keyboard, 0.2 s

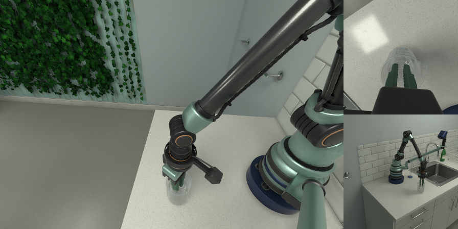R 18 440 187, 0 100 0, 64 0 77, 10. Camera 1424, 0 66 75, 100 0 0

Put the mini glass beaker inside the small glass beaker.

> f8 z5
